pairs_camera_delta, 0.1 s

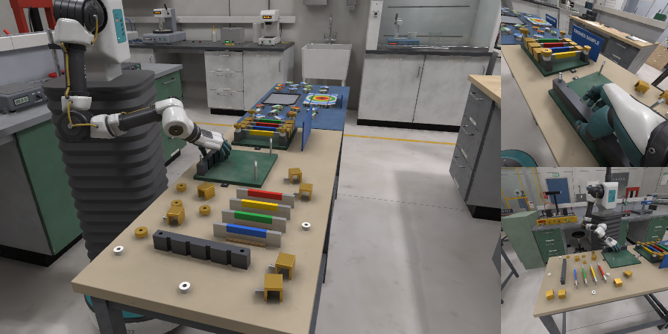R -132 -42 1244, 1 65 76, 96 -21 18, 46, tips 15 28 124, 22 94 125, 4 85 125, -12 76 121, -27 66 110. Base. Camera 1381, -1 -90 -43

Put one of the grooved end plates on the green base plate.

position x=+0 y=-1 z=-1 grip=-17 thumb thumb_x=+0 thumb_y=+10 thumb_z=-4 index index_x=+0 index_y=+0 index_z=+0 middle middle_x=+0 middle_y=+0 middle_z=+0 ring ring_x=+1 ring_y=+0 ring_z=+0 little little_x=+0 little_y=+0 little_z=+0 | base forward=+0 left=+0 turn_left=+0.0
